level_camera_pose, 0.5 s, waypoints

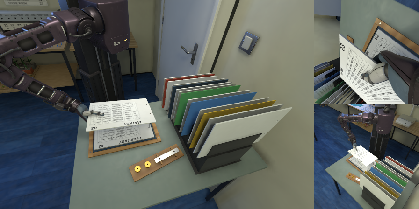R -224 521 445, 99 -15 3, 15 92 -36, 0, tips 13 34 104, 17 47 106, 4 46 105, -11 42 102, -23 42 92. Base. Camera 660, 4 70 72, 100 -6 0
R444630361599485503515592464000t500500500i500500500m500500500r500500500l500500500 B500500500

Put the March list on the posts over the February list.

R443638362599489500511597480000t501513495i499490496m500498499r501496498
